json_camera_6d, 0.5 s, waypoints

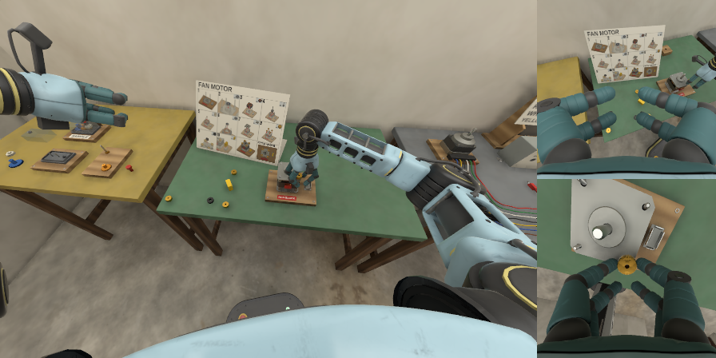R 112 2 631, 0 61 79, 98 -17 13, 21, tips 18 -18 131, 19 19 131, -19 14 130, -19 -14 130. L -302 -153 375, 35 -24 90, 90 34 -26, 24, tips 19 20 109, 19 -20 109, -19 -20 109, -19 20 109. Base. Camera 1442, 0 -61 -79
{"right": {"position": [0.112, 0.002, 0.631], "rotation": [-0.209, -0.775, 0.596, 0.978, -0.168, 0.125], "gripper": 0.021, "thumb": [0.018, -0.018, 0.131], "index": [0.019, 0.019, 0.131], "middle": [-0.019, 0.014, 0.130], "ring": [-0.019, -0.014, 0.130]}, "left": {"position": [-0.302, -0.153, 0.375], "rotation": [0.244, -0.909, -0.339, 0.904, 0.340, -0.260], "gripper": 0.024, "thumb": [0.019, 0.020, 0.109], "index": [0.019, -0.020, 0.109], "middle": [-0.019, -0.020, 0.109], "ring": [-0.019, 0.020, 0.109]}, "base": [0.000, 0.000, 0.000]}

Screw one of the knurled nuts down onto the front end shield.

{"right": {"position": [0.100, 0.001, 0.632], "rotation": [0.447, -0.713, 0.540, 0.894, 0.355, -0.272], "gripper": 0.024, "thumb": [0.018, -0.020, 0.131], "index": [0.019, 0.022, 0.131], "middle": [-0.019, 0.017, 0.130], "ring": [-0.019, -0.017, 0.130]}, "left": {"position": [-0.302, -0.153, 0.375], "rotation": [0.244, -0.909, -0.337, 0.904, 0.339, -0.261], "gripper": 0.024, "thumb": [0.019, 0.020, 0.109], "index": [0.019, -0.020, 0.109], "middle": [-0.019, -0.020, 0.109], "ring": [-0.019, 0.021, 0.109]}, "base": [0.000, 0.000, 0.000]}
